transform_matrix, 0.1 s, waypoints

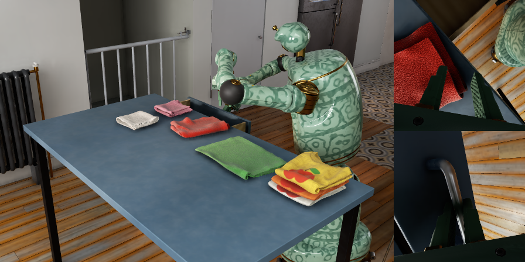R 551 -217 705, 41 58 -71, -41 -57 -71, 12. L 480 115 902, 0 -11 -99, -100 1 0, 34. Base. Camera 167 1906 1553, 22 -89 -40, -97 -24 0
right matrix: 0.814 -0.412 0.410 0.551 -0.581 -0.575 0.576 -0.217 -0.002 -0.707 -0.707 0.705; gripper: 0.012
left matrix: -0.006 -1.000 0.002 0.480 -0.994 0.005 -0.109 0.115 0.109 -0.002 -0.994 0.902; gripper: 0.034
base: 0.000 0.000 0.000

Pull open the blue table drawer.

right matrix: 0.809 -0.420 0.411 0.537 -0.588 -0.574 0.571 -0.240 -0.004 -0.703 -0.711 0.703; gripper: 0.008
left matrix: -0.006 -1.000 -0.002 0.480 -0.994 0.006 -0.107 0.114 0.107 0.002 -0.994 0.902
base: 0.000 0.000 -0.001
